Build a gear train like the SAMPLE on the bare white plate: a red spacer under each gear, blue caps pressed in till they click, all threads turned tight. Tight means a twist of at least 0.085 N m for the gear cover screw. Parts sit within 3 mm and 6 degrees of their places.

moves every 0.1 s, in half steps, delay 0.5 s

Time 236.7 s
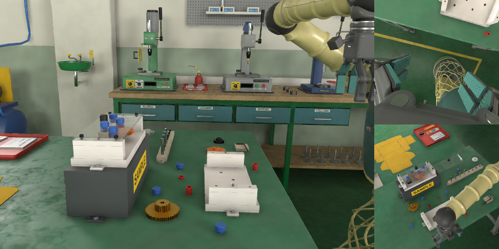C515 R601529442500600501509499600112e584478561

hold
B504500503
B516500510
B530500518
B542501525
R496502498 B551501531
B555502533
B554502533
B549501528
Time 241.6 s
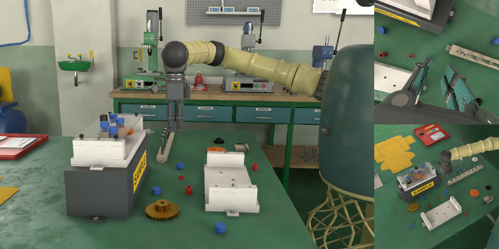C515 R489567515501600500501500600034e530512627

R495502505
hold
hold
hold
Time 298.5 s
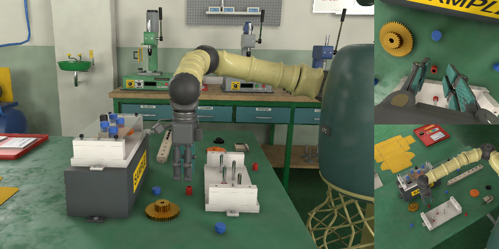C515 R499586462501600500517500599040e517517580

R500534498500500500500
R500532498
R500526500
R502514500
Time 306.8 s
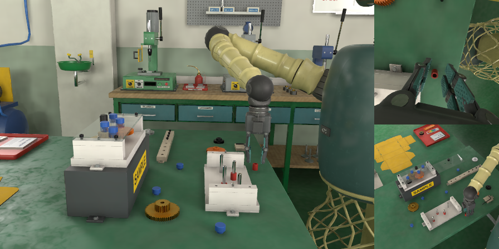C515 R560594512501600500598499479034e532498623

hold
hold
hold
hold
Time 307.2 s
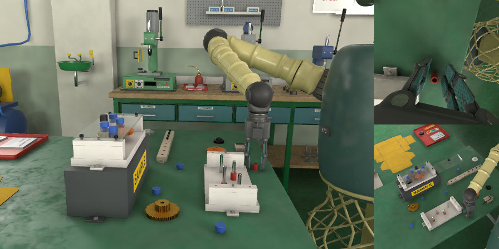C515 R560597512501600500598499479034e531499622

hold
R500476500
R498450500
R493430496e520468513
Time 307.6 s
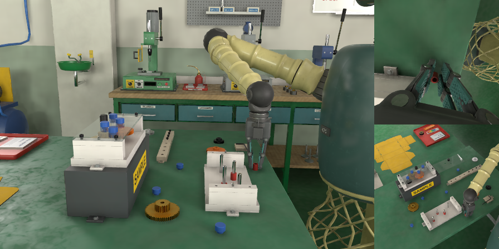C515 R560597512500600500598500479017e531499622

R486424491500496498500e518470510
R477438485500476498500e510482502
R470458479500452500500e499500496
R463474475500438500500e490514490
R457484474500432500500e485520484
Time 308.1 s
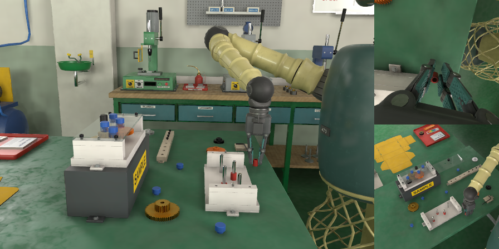C515 R560591512500600500598500479017e533496623

R453490471500428500500e482522482
R452494467500428502500e479528477
R450494466500428502500
R448496468500428502500
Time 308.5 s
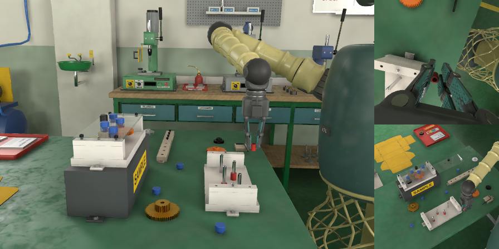C515 R555578509500600500600500498017e535492624

R448494468500428502500
R450496468500428502500
R452494469498428500500e481532473
R454496469498432500500
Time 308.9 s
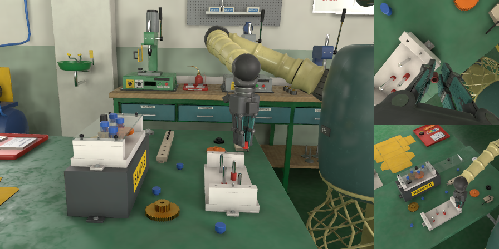C515 R545575503501600501586499550017e531497620

R463498475500446502500
R473496482500460502500
R486496491500478502500
hold
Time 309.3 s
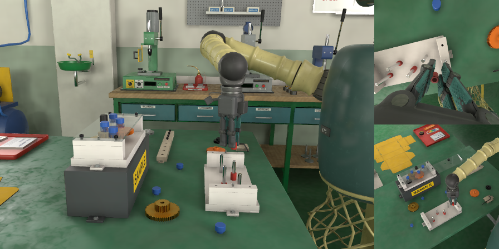C515 R533574496500600501547499588017e527502615

hold
hold
R502510498
R502522498
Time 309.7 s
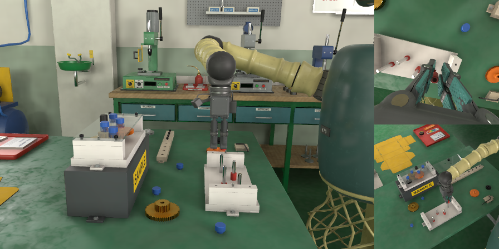C515 R525572490501600501504499600017e524507610

R500522498
R500518498
R500522500
R500530500
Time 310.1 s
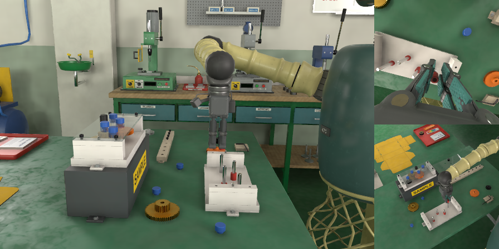C515 R524573490500600500503500600017e524507610

R502536500
R502540500
R500540500e494526501
R500538500e494526499
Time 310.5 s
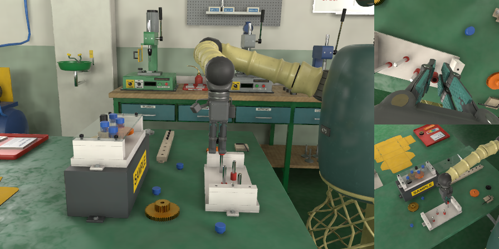C515 R524577489500600501503499600017e524509609

R500530500e496518499
R502520498
R502510498
hold
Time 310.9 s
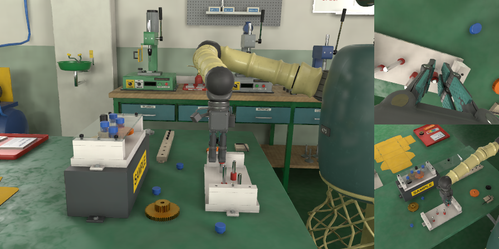C515 R525585490500600501503499600017e523513609

hold
R500502500500500500511
hold
hold
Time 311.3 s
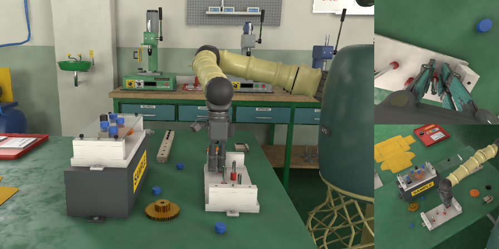C515 R524592490500600500503500600017e522517608

R500500500
hold
hold
R500478500
R500454500
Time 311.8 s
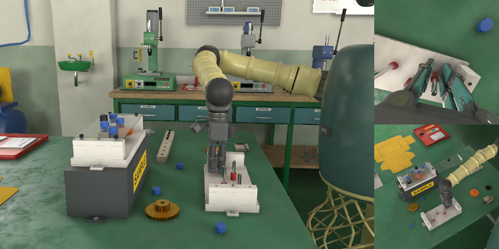C515 R524592490500600500503500600028e522517608

R498434498
R494426490500500500529
R480432471
R462452450e491484449
R449484433e483504431
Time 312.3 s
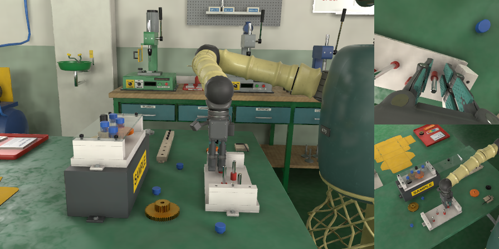C515 R524589490500600500503500600028e522516609

R443510424
R440522421
R440522421
R440522419
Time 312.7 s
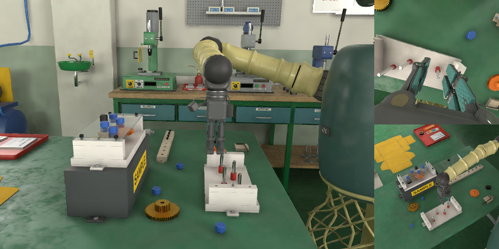C515 R521574485500600500503500600051e523508607

R440524419
R440524421
R440524421
R441524423
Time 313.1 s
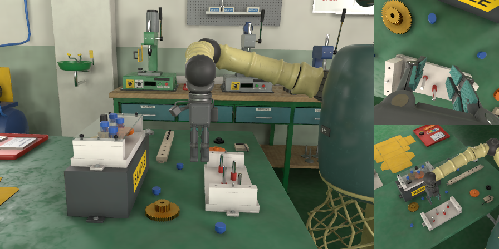C515 R508575469501600501503499600057e519510590

R445522426
R454516440499500504500
R468512458
R484508478
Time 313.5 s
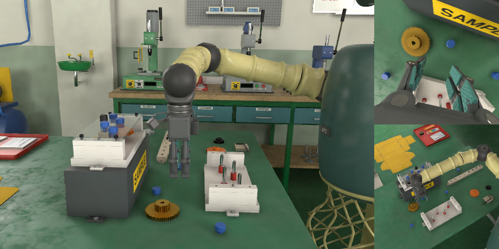C515 R495580451501600501503499600057e517514571

hold
R500500500
hold
R500502498
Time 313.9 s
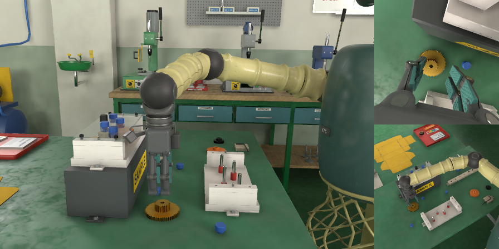C515 R484584437501600501503499600057e518519553

R498514498
R498526498500500500494
R500532498
R500532498
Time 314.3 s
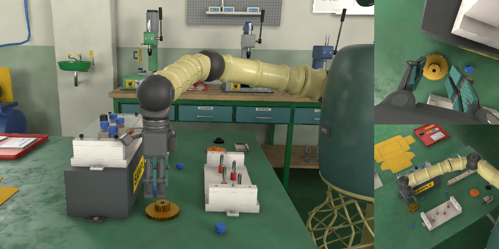C515 R483585435500600500503500600057e519520549

R500530498
R500526500
R500516500
hold
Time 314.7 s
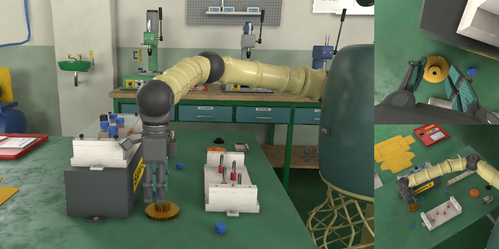C515 R483588434500600500503500600051e518522549

R502498500
R502498500500500500474
hold
hold
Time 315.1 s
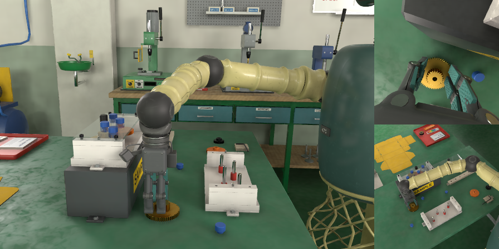C515 R483595434500600500503500600051e518525548

hold
hold
hold
R500480500
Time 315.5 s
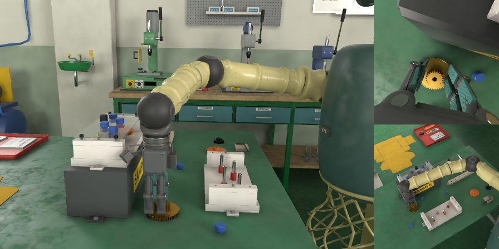C515 R483595434500600500503500600039e518525548

R503456503
R516434512
R532424524
R551434538
R567450548
R576464554
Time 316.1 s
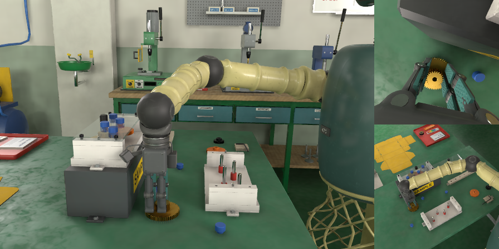C515 R483594434500600501503499600035e518525548

R579470559e499482569
R579472559e501484568
R579474557e504478562
R577474556
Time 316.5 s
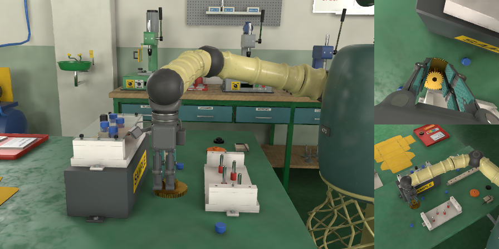C515 R489580439499600500503500600035e518516556

R574478554
R558488542
R541496528
R522500513
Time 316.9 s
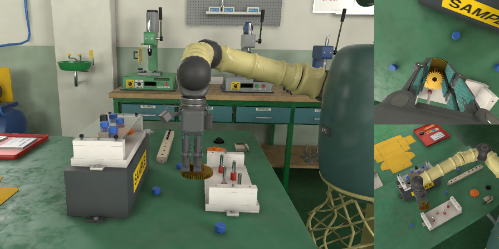C515 R506574452499600500503500600035e518510572

R507498504
hold
hold
R502506500
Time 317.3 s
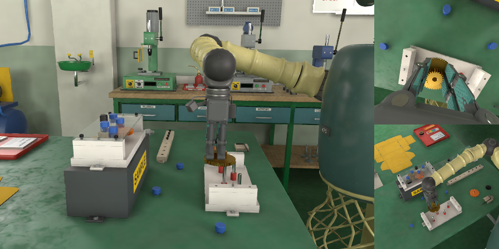C515 R522570464499600500503500600035e520506583

R502516500
R500516500
R502514500500500498500
R502516500
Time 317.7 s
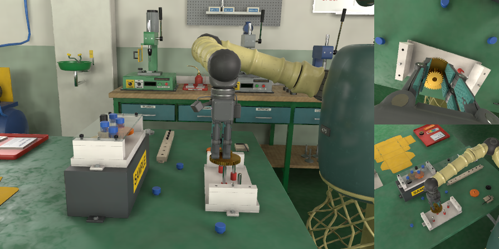C515 R524571465500600501503499600035e520506585

R502520500
R500526500
R500530498
R502532498
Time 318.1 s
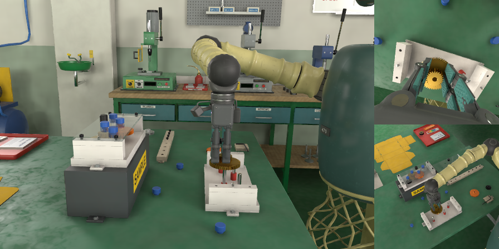C515 R524574465500600501503499600035e520507585

R502532500
R502524502
R500512500
R502504500
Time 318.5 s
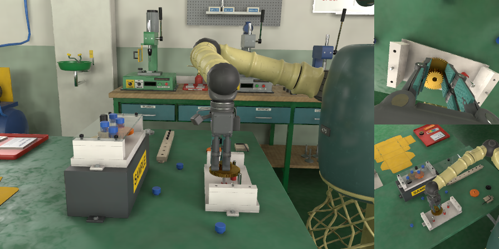C515 R524580465500600501503499600035e519510585

R502498500
hold
hold
hold
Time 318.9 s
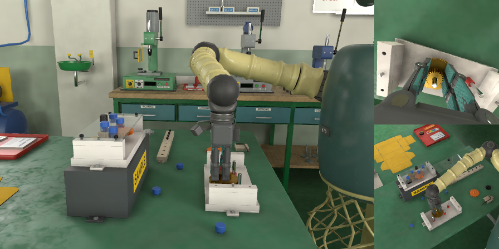C515 R524588465500600501503499600035e518514584

hold
hold
hold
R502498500500500500510
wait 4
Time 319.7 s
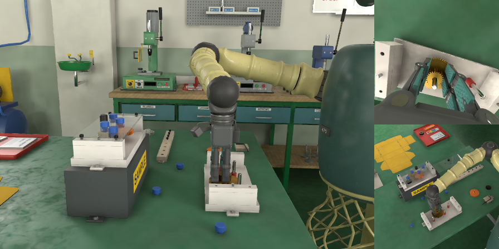C515 R525588465500600501503499600035e518514584

hold
R500478500
R500456502
R502436511e508472518
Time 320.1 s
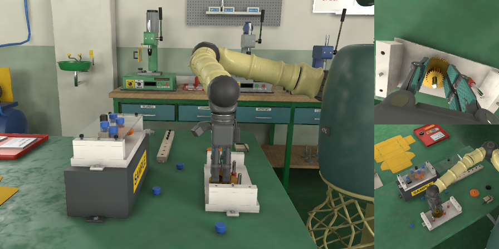C515 R525588465500600500503500600045e518514584

R503430525e510474529
R502448554
R504474581500498500500
R505496597
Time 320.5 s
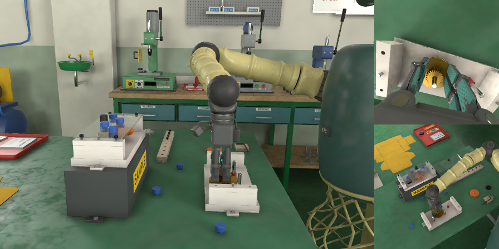C515 R525586465500600501503499600045e518513584

R506510602500498498500
R506514602
R506516602502498498500e529518599
R506516602e533520600
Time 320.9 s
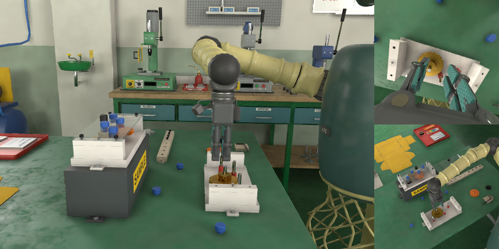C515 R525573472500600500503500600045e520507592

R506516602e539520601
R506514602502498500500e545518600
R506514600e550518597
R506514600500498498500e555520592
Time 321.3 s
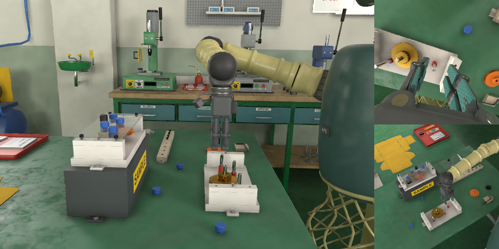C515 R526574497500600500501500600045e527509620

R504514601e562522596
R504514601502498500500e566524591
R506514600502498500500
R506514600
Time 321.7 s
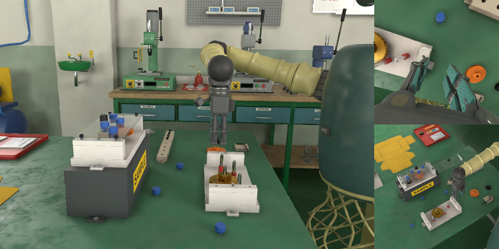C515 R527577517500600500500500600045e534512636

R506514602502498498500
R506514602
R504512599502498500500e585530570
R505512597e586534564
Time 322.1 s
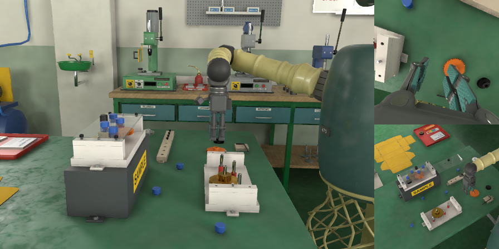C515 R528580539500600500499500600045e548517658

R506512594
R504510575502498500500
R503506552
R503504525
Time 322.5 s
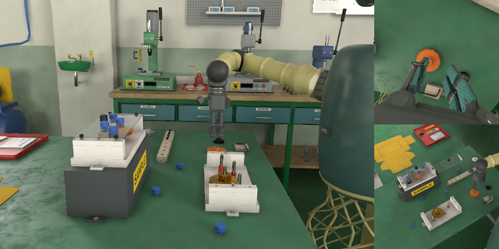C515 R529584565500600500497500600045e571525680

hold
hold
hold
hold
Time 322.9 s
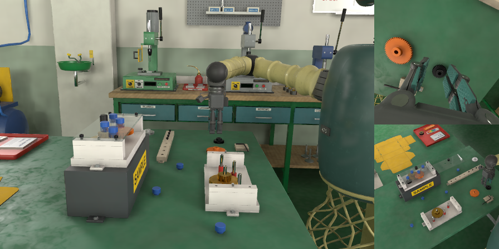C515 R530586582500600500496500600045e585529689

hold
hold
R498500498
hold
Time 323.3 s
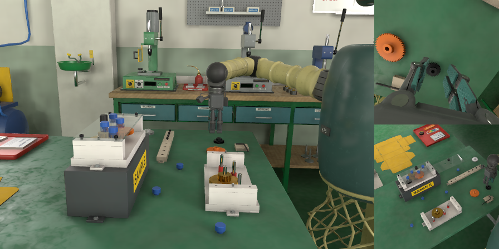C515 R530587585500600501496499600045e588530691

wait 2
R503516495500500500495
R508532492
R506538493
R503536497
R502522498
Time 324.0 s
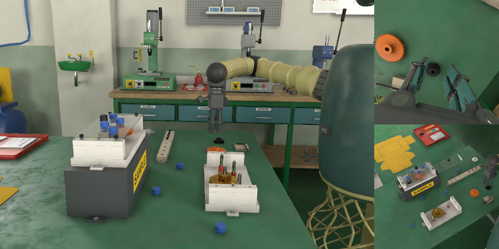C515 R530587585500600501496499600045e588530690

hold
R500498500
R500498500500500500474
hold
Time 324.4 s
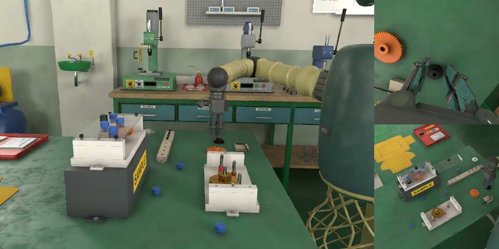C515 R531593584500600501496499600040e587532690

hold
hold
hold
hold
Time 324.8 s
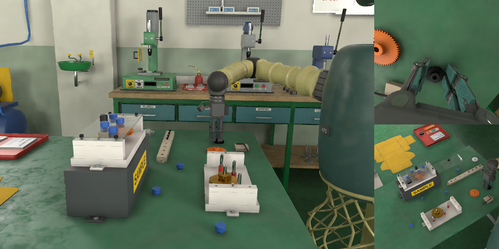C515 R531595584500600501496499600040e587532690

R498478498
R500456492
R501440476e482482490
R499434457e462474477
R499450430500502500500e437472461
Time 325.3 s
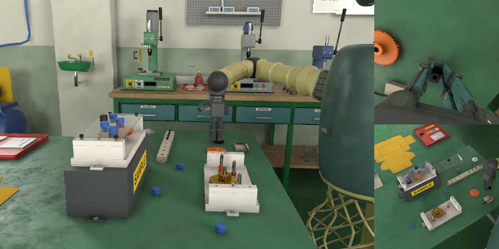C515 R531595584500600501496499600023e587532690

R500468410
R500482400
R501486398498502498500
R502488398
